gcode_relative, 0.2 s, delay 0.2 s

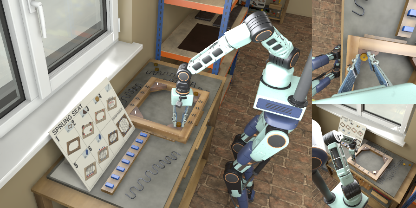R 414 325 79, -1 1 -100, 92 40 0, 24. Base. Camera 125 1468 1070, 27 -75 -60, -93 -38 5

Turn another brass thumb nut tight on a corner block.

G91 G1 X0.3 Y0.2 Z-0.1 A0.2 B0.0 C-12.4 S19.6
